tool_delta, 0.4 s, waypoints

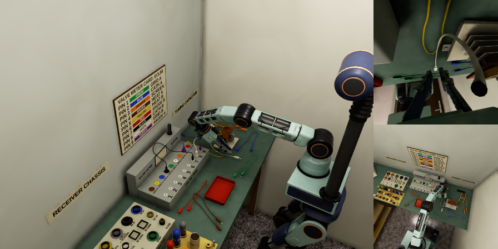R 239 1170 1448, 70 70 -13, 18 0 98, 23. Base. Camera 1226, 0 56 83, 100 0 0

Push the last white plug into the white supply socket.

R489501534508501508500 B500500500
